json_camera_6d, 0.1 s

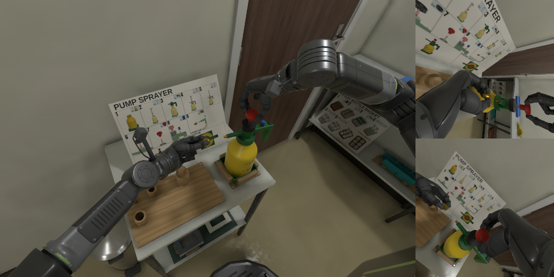R 132 -77 592, -3 65 76, -64 -60 48, 29, tips 15 24 124, 24 68 125, 6 68 125, -10 42 56, -22 42 51. L -11 11 619, 94 -24 24, 29 21 -93, 8, tips 15 -35 124, 23 -58 125, 6 -57 125, -10 -42 57, -22 -41 51. Base. Camera 703, 3 -64 -76
{"right": {"position": [0.132, -0.077, 0.592], "rotation": [-0.769, 0.470, -0.434, -0.639, -0.599, 0.483], "gripper": 0.029, "thumb": [0.015, 0.024, 0.124], "index": [0.024, 0.068, 0.125], "middle": [0.006, 0.068, 0.125], "ring": [-0.010, 0.042, 0.056], "little": [-0.022, 0.042, 0.051]}, "left": {"position": [-0.011, 0.011, 0.619], "rotation": [-0.171, -0.948, -0.269, 0.287, 0.214, -0.934], "gripper": 0.008, "thumb": [0.015, -0.035, 0.124], "index": [0.023, -0.058, 0.125], "middle": [0.006, -0.057, 0.125], "ring": [-0.010, -0.042, 0.057], "little": [-0.022, -0.041, 0.051]}, "base": [0.000, 0.000, 0.000]}

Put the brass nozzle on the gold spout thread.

{"right": {"position": [0.133, -0.077, 0.591], "rotation": [-0.769, 0.470, -0.434, -0.639, -0.599, 0.483], "gripper": 0.014, "thumb": [0.016, 0.036, 0.121], "index": [0.023, 0.060, 0.123], "middle": [0.006, 0.061, 0.123], "ring": [-0.010, 0.042, 0.057], "little": [-0.022, 0.042, 0.051]}, "left": {"position": [-0.003, 0.009, 0.621], "rotation": [-0.257, -0.964, 0.066, 0.215, -0.124, -0.969], "gripper": 0.000, "thumb": [0.016, -0.047, 0.120], "index": [0.023, -0.052, 0.123], "middle": [0.006, -0.052, 0.122], "ring": [-0.010, -0.042, 0.056], "little": [-0.021, -0.041, 0.052]}, "base": [0.000, 0.000, 0.000]}
